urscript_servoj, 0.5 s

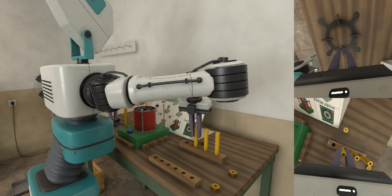R joints 104 62 -104 117 -92 77 39, 453 -266 88, 20 5 -98, 25 -97 0, 16. L joints 108 75 -112 127 91 -83 -37, 348 313 54, 0 0 -100, 100 2 0, 24. Torso joints 320. Base. Camera -178 -694 398, 62 76 -18, 77 -64 -3
servoj([1.8181, 1.0907, -1.8073, 2.0340, -1.6055, 1.3436, 0.6881]) # right
rq_move(224) # right
servoj([1.8789, 1.3026, -1.9535, 2.2236, 1.5833, -1.4531, -0.6479]) # left
rq_move(208) # left
set_torso([0.320])
set_base([0.000, 0.000, 0.0000])

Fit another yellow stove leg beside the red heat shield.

servoj([2.0144, 1.0253, -1.6886, 1.9430, -1.3867, 1.5679, 0.6621]) # right
rq_move(255) # right
servoj([1.8793, 1.3029, -1.9532, 2.2229, 1.5841, -1.4536, -0.6490]) # left
